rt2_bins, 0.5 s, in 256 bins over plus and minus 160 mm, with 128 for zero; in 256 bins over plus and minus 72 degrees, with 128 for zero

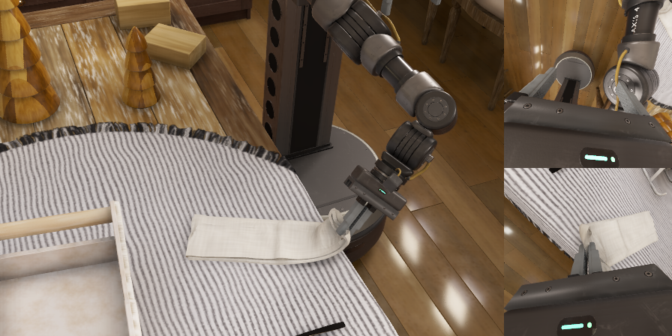R 712 -346 44, 19 -70 -69, -52 -67 54, 5. L 448 -89 352, 0 0 -100, 0 -100 0, 110. Camera 1446 -900 1037, -66 31 -68, 40 92 3

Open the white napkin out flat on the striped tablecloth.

0 130 133 121 131 126 129 189 128 128 128 128 128 128 0
